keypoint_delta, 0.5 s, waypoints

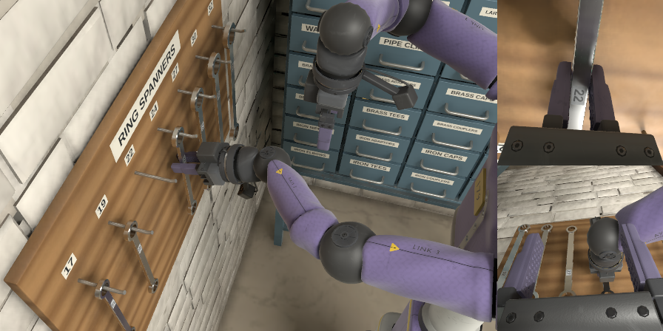R 116 580 513, 0 100 0, -28 0 -96, 68. L -132 727 551, -91 30 27, -28 -1 -96, 15. Camera 2033, -1 80 60, 100 1 0

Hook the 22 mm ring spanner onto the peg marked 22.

R500500500500500499500500499 L514489494505502514497501485
